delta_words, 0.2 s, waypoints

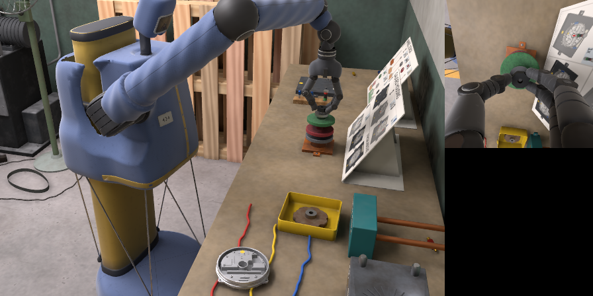R 349 654 1549, 0 100 0, 98 0 -20, 26, tips 0 -25 176, 15 23 178, -15 25 178. Base. Camera 820, 0 47 88, 100 1 0

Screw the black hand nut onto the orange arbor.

R down 1 near 1 ccw 12 open 5t500497500i500502500m500502500 B500500500
